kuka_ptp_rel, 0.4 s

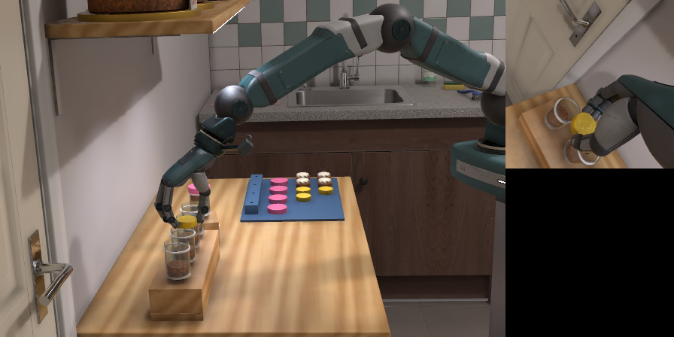R joints 6 53 64 27 0, 796 -60 178, -1 0 -100, 100 -10 -1, 34, tips 15 21 124, 21 69 125, 4 69 125. Torso joints 696. Base. Camera 1238 1236 643, -40 -88 -26, -91 42 -3

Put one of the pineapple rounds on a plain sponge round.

PTP_REL {A1 -1.65, A2 5.70, A3 -9.85, A4 3.84, A5 0.24}
GRIP(18.7)
